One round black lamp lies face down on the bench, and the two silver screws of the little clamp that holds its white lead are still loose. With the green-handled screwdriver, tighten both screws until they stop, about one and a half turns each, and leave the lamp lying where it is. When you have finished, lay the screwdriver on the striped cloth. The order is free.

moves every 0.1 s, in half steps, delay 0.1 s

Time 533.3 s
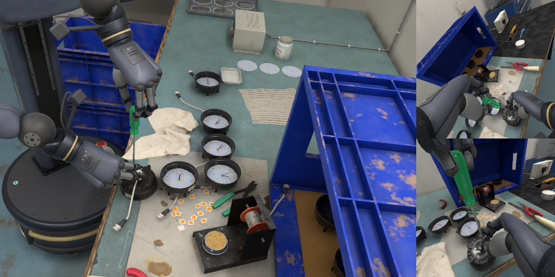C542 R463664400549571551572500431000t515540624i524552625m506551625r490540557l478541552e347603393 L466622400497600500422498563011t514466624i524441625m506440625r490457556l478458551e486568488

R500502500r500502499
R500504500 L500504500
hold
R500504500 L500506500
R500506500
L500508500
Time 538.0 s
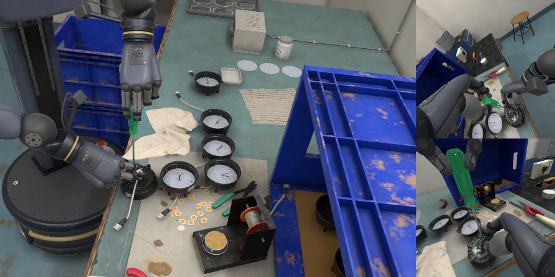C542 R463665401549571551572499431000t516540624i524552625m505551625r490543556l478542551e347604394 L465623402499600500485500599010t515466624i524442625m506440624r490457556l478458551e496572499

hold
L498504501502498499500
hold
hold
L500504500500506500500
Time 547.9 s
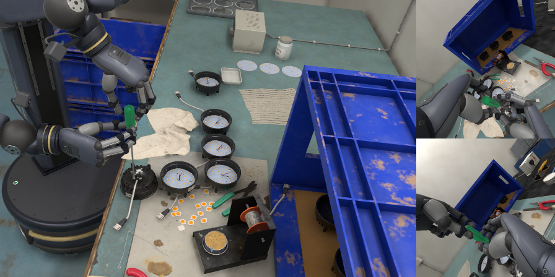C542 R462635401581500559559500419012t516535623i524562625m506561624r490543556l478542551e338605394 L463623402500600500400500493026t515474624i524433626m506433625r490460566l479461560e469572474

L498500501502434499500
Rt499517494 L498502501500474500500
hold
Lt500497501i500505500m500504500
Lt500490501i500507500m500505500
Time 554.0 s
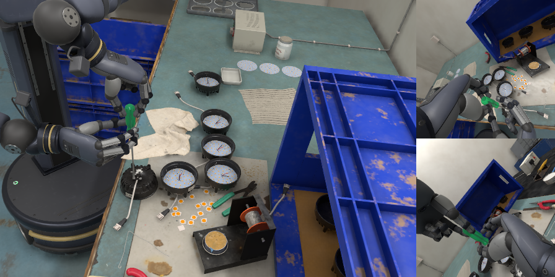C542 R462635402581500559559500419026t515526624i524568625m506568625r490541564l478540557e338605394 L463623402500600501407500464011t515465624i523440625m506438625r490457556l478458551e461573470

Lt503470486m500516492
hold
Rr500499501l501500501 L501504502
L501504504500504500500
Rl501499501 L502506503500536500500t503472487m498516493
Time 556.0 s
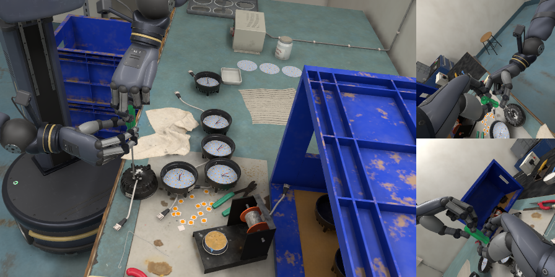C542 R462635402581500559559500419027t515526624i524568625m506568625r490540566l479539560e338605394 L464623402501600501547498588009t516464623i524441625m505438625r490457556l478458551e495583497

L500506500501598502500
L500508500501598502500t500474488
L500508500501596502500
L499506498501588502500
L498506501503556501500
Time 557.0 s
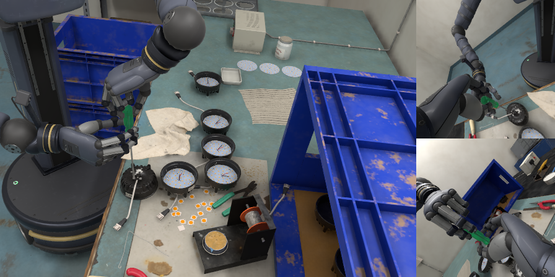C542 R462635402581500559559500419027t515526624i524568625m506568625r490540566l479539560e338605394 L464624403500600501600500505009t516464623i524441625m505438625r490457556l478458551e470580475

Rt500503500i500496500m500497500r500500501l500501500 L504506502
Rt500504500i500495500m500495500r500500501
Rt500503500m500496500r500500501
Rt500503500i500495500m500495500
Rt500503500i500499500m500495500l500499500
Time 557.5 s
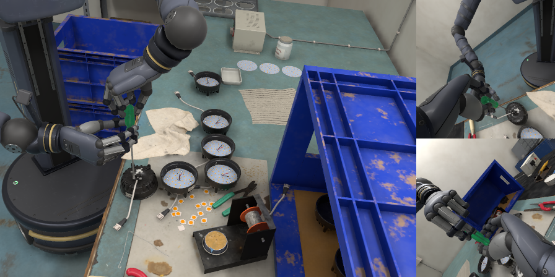C542 R463635402581501559559499419018t515530624i524564625m506563625r490540567l479540560e338605394 L464624403500600501600500505009t515464623i524442625m506437625r490457556l478458551e471580475

Rt500503500m500495500
Rt500505499i499496499m500498499r500500499
Rt501513496i499492498m499495497r500500497l500500498
Rt502520492i498488496m499491495l501500497 L503506501
Rr500500497
Rt502520493i498488496m500490496r500500497l501501497
Rt502519493r500500497
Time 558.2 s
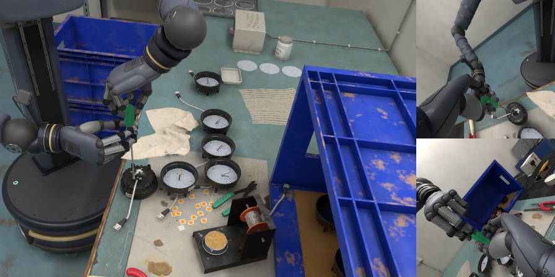C542 R463635402581500559559499419012t515533624i523562625m506560625r490540563l479539557e338605394 L464624403500600501600500505009t515464623i524442625m506437625r490457556l478458551e471580475

R500504500r500500497l501500498
R500506500r500500497l500500498
R500506500
Rr500501497l500500498
hold
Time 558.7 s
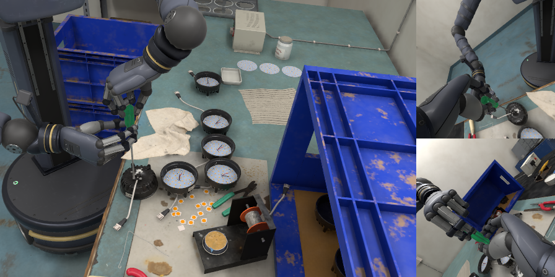C542 R463635402581500559559499419012t516533624i523561625m507560625r491540559l479540554e338606394 L464624403500600501600500505009t515464623i524442625m506437625r490457556l478458551e471580475

Rl500501498
L502500499500500500500
Rt501519493r499501499
L502502499
hold
Rr500501499l500501499 L500500500
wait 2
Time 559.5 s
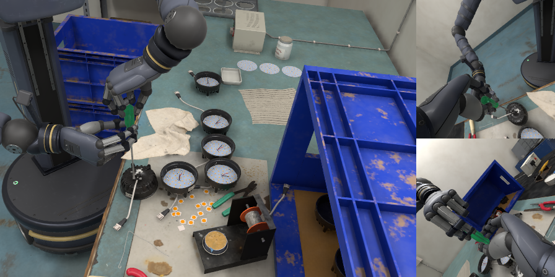C542 R463635402581500559559499419012t516533624i524561625m507560625r490542556l478541551e338606394 L464623403500600501600500505010t515464623i524442625m506437625r490457556l478458551e472580475

hold
Lt499475489
Lt499488496i499506498m500508497
Lt500501500i500499500m500500501
Lt500501500i500498500m500498500
Lt500502500i500497500m500497500
Lt500503500i500496500m500496499
Lt500506500i500494500m500496500r500502502l500501502
Lt500506500i499494500r500501504l500501503
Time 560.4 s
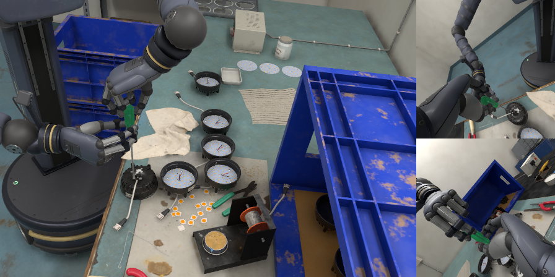C542 R463635402581500559559499419012t516533624i524561625m507560625r490542556l478542551e338606394 L464623403500600501600500505016t515467623i525438625m506434625r490457556l478458551e472580475

Lt500505501m500500501r500503505l501502506
L499500498i499499501m500501500r500501506l500501504
L497502495497500499500l500500503
L498502494497486499500r500500504l500500502
L501502497500462500500e560516544
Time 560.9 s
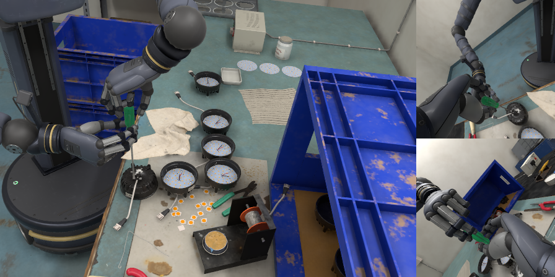C542 R463635402581500559559499419012t516533624i524561625m507560625r490542556l478542551e338606394 L463624402500600500600500506026t515474624i524433626m506432625r490460563l478460557e473581477

L502502499500446500500r500500502l500500502
L501500502500440500500r500500502l500500501
L500500500498424501500
L500500500498406501500l501501501
L500500500498404501500e555490565
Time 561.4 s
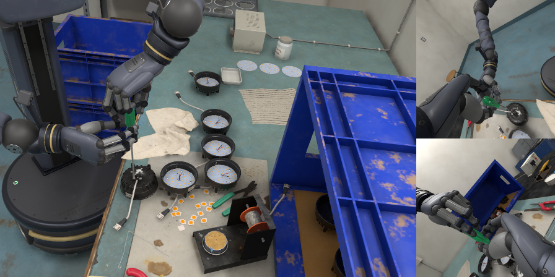C542 R463635402581500559559499419012t516533624i524561625m507560625r490542556l478542551e338606394 L464624402501600500580499560026t515474624i524433626m506432625r490460566l478460559e492585493

L498498501498410501500
Rt500519493m499490495r500501500 L498500501498414501500
L497500499498416501500e511452517
L499500498499418503500
L500500500499412503500
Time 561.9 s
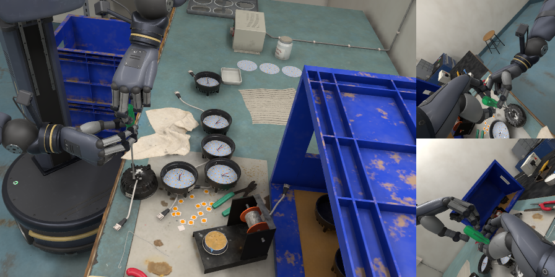C542 R463635402581500559559499419012t516533624i524561625m507560625r490543556l478542551e338606394 L463624402501600500520500598026t515474624i524433626m506432625r490460566l479461559e497578500

L500502500500406500500e476474468
L501500497500402500500
L499498496500398500500e450478442
L499500498500394500500
L499498498500394500500
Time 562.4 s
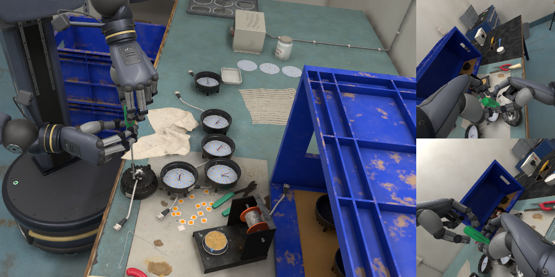C542 R463635402581500559559499419012t516533624i524561625m507560625r490543556l478542551e338606394 L464624402500600500432500573026t515474624i524433626m506432625r490460566l479461559e487570488

L500500500500394500500
L500502500502394499500e416506433
L498502501503394501500
L498500501501396502500
L497504502501430502500
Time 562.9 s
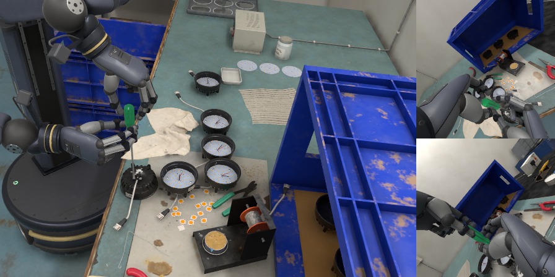C542 R463635402581500559559499419012t516533624i524561625m507560625r490543556l478542551e338605394 L464623402501600499400501495026t515474624i524433626m506432625r490460566l479461559e470572475

L498502501502470499500
hold
hold
hold
hold
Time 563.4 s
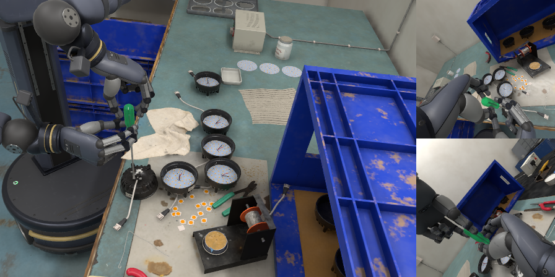C542 R463635402581500559559499419012t516533624i524561625m507560625r490543556l478542551e338605394 L464624402501600500407501464026t515474624i524433626m506432625r490460566l479461559e461574470

hold
L502500499
L502500499
hold
hold
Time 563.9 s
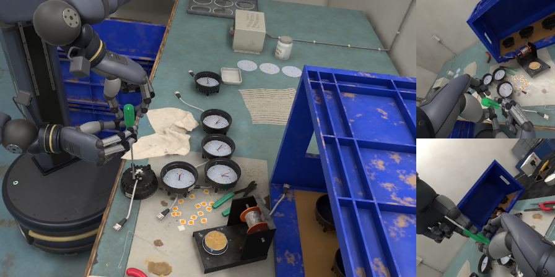C542 R463635402581500559559499419012t516533624i524561625m507560625r490543556l478542551e338605394 L464624402501600500407501464026t515474624i524433626m506432625r490460566l479461559e461574470

L499500498t500498500i500502500
Lt500492498i500505499m500503499r500500499l500500499
Lt500495500i500506500m500507500l500500501
L500500500t500496500i500506500m500510500l500500501
Lt500503501i500505500m500504501l500500501
Lt500496499i500503499m500501499l500500499
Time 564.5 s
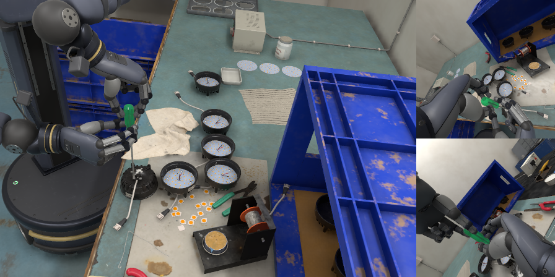C542 R463635402581500559559499419012t516533624i524561625m507560625r490543556l478542551e338605394 L463624402501600500407501464015t515469624i524440626m506438626r490460566l479461560e461574470

Lt502482494i499507497m500506496r500500498l500500497
Rt499519494i499489497 Lt503471488i498512494m499512493r500500497l501500497
Lt502478492i498510496m499511495
Lr500500497l501499497
Lt502481493i498510497r500500497
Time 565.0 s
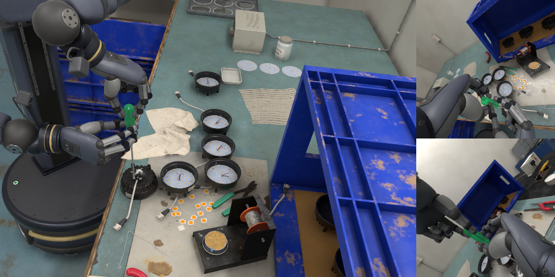C542 R463635402581500559559499419012t516533624i524561626m507560625r490543556l478542551e338605394 L463624402501600500407501464011t515466623i524442624m505438625r490460563l479461557e461574470

L500500500
Lr500500497l500500498
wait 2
Li498510496r499499498l500499498
hold
L500502500
Rt500515495i498492497m499493497 L500504500t501480493r500499499l500499499
Rt500505499i499497499m500497499
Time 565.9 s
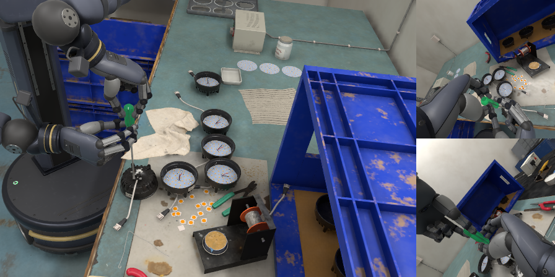C542 R463635402581500559559499419012t516533624i525561626m507560625r490543556l478542551e338605394 L463624402501600500407501464011t515466623i524442625m505439625r490459557l479459552e461575470

Rt500499500i500501500m500501500 Lt502478492i498511496m500512496r500499499
Rt500498500i500502500m500502500 L502504499t503475490i498512495m500513494r500499499
Rt500497500i500503500m500503500 Lt503472488i497514494m500515493r500498499
Rt500496500i500504500m500504500 Lt503471487
Rt499495500i500505500m500506500r500499502l500499503 L500504500
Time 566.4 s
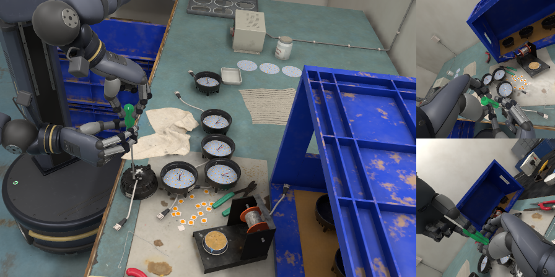C542 R463636402581501559559499419018t516530624i524564626m507563625r490543556l478542551e338606394 L463624402501600500407501464010t515466623i524443624m506439625r490457556l478458551e461575470

Rr500498506
Rr500499505l501498506
Ri499500500m499501500r500499503l500499503
Rr500500502 Lt503473488
R503498501r500500502l500500502 L501504502
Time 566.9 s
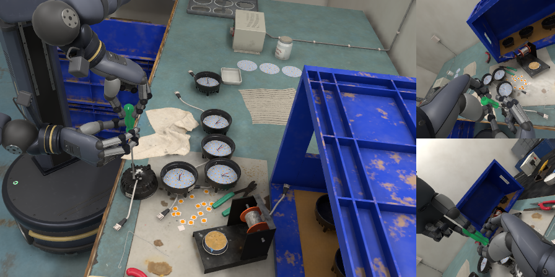C542 R463636402581501559559499419027t515526624i524568626m507568625r490541561l478539556e338606394 L463624402501600500407501464010t515466623i523443625m506439625r490457556l478458551e461575470

R503494501r500500502 L504504502
Rr500500502 Lt503474489i498513495m500514494
Rr500500502l501500502
hold
Rr500500502
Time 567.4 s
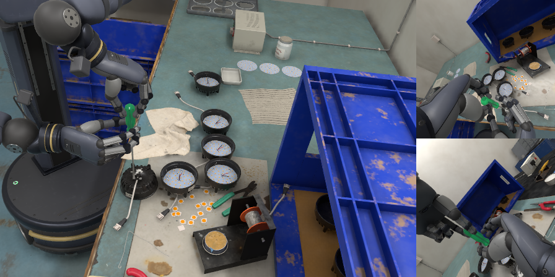C542 R463635402581501559559499419027t515526624i523568626m506568625r490541565l479539559e338605394 L464624402501600500407501464010t515466623i524443625m507439625r490457556l478458551e461575470

R500502500t500496500i500504500m500504500r500499501l500500501 Lt502475490i497512495m499513494
R493508493496500505500t500488500i500512500m500512500
R484514487491498511500t500480500i500520500m500520500 Lt502476490
R480518484488496515500t500475500i500525499m500525500
R481522486486496519500t500474499i500523499m500527500
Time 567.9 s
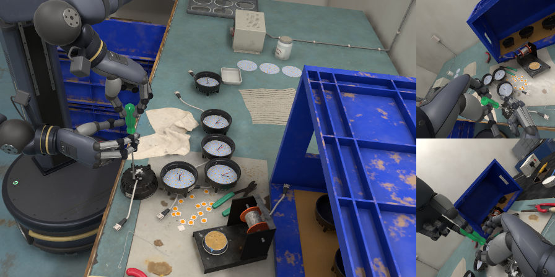C542 R461637400580507560560499420056t515512625i524583626m506583625r490540566l479539560e337604394 L464624402501600500407501464011t515466623i523443625m507439625r490457556l478458551e461575470

R489524491484494520500t500481499i500516499
R496524498483494518500t500489498
R502526499483496518500i500505499
R504526502484496520500m500501500
R507524503486494519500
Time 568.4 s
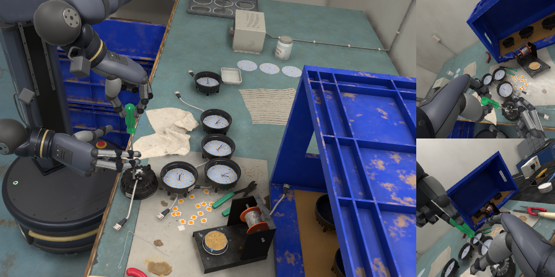C542 R459645399573531560564498423096t515489623i524605624m506606625r490540566l479539560e336599392 L464624402501600500407501464011t515466623i523443625m507439625r490457556l478458551e461575470

R508524504485494517500t500499500
R509526506483494518500
R509528506484496520500
R509526506484496520500
R509528506483496518500
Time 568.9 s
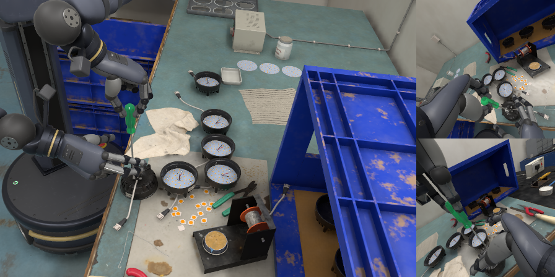C542 R460653400563552558568499427096t515488623i524606624m506606625r490540566l479539560e338603393 L464624402501600500407501464011t515466623i523443625m507439625r490457556l478458551e461575470

R512528507483494518500
R512532507486496519500
R512538507485496517500
R512544511487496516500
R511542509491496511500
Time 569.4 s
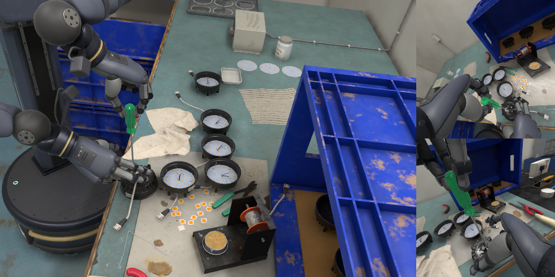C542 R463663402551568552571500430096t515488623i524606624m506606625r490540566l479539560e344608395 L464624402501600500407501464011t515466623i523443625m507439625r490457556l478458551e461575470

R509536506
R506530506
R505526504
R505526504
R506530506
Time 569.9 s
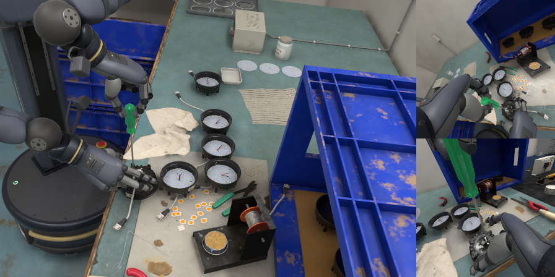C542 R464670404549570551572500430096t515488623i524606624m506606625r490540566l479539560e347611396 L464624402501600500407501464011t515466623i523443625m507439625r490457556l478458551e461575470

R506534506
R505532504
R502526503
R501522504r500500501
hold
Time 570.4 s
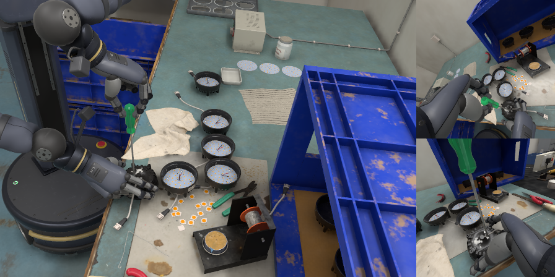C542 R465679405549570551572500430096t515488623i524606624m506606625r490540565l479539560e349616399 L464624402501600500407501464011t515466623i523443625m507439625r490457556l478458551e461575470

hold
Rr499500501
Rt500505501i500492501m500495500r500500501
hold
Ri500493501
Rt500507501i500495500m500495500
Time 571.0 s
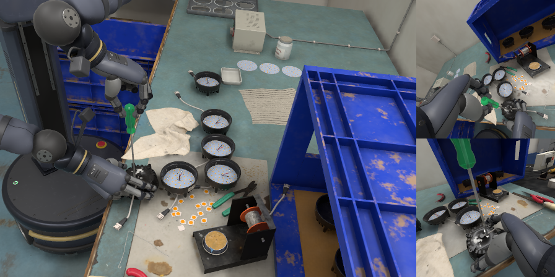C542 R465679405549570551572500430092t515492624i524598625m506601625r490540566l479539560e350616399 L464624402501600500407501464011t515466623i523443625m507439625r490457556l478458551e461575470

Ri500499500
Rt500506500m500495500
Rt500504500i500501500m500501500
Rt500499500i500498500m500499500
Rt500509501i500493501m500494500r500500499l500500499
Rt500520501i499488501m500488500r500500497l500500497
Rt501528500i499486501m500486500l501500497
Rr500500497
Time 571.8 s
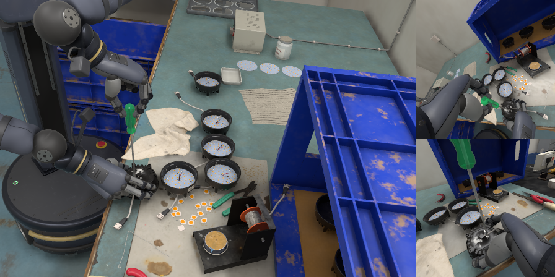C542 R465679405549570551572500430082t515500625i524595625m506598625r490540564l478539558e350616399 L464624402501600500407501464011t515466623i523443625m507439625r490457556l478458551e461575470

Rt500527500i499486501m500485500r500500497l501501498
R500504500t499525499i499486501l501500498
Rt498525499m501485499r500500497l500500498
Rr500500497l500500498
hold
Rr499501497l500501498
hold
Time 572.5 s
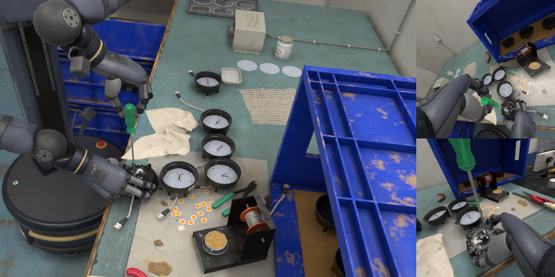C542 R465678405549570552572501430079t517502625i524593626m506597625r490540558l479540553e350616399 L464624402501600500407501464011t515466623i523443625m507439625r490457556l478458551e461575470

L501506502
Rt497526499r500501499l500501498 L503508505
L504508507500522500500
L503508505501558502500
Rt496525499r500502499 L502508503501584502500t502475490
L501508502501594502500
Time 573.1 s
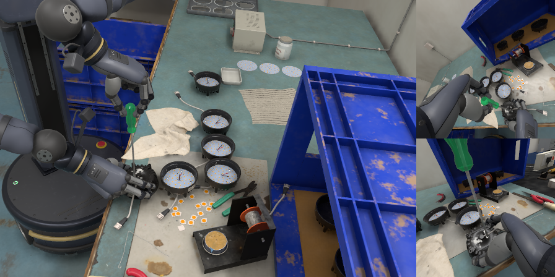C542 R465678405549570552572501430079t517502625i524593626m506597625r490541557l478542551e350615399 L464624403501600500400501490011t516466623i523443625m507439625r490457556l478458551e472574476

L501510502501596502500
L500510500501598502500
L501508502503598501500t501474489i498513494
L501508502502596499500
L501510502500596500500
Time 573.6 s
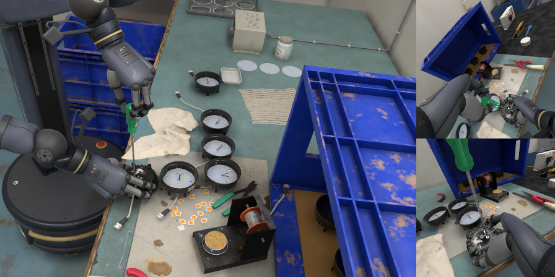C542 R465678405549570552572501430079t516502625i524593626m506597625r490543556l478542551e350615399 L464624403500600500423500563010t517466624i523442625m507440624r490457556l478458551e487573488

L501510502501598502500t499473488i498514494m499513494
L501510502501598502500t499472488i498515494
L503510501501596502500
L503510501500574500500
Rt495525499 L503508501498538501500
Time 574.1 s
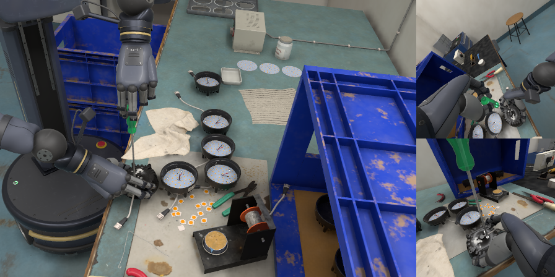C542 R465678405549570551572501430079t516502625i524593626m506597625r490543556l478542551e350616399 L464624403500600501499499600008t519465623i525443624m506440624r490457556l478458551e497578500

Lt495475489i496512495
hold
Lt494477489
L501510502502520499500
L501510502502554499500t494477490m500512495
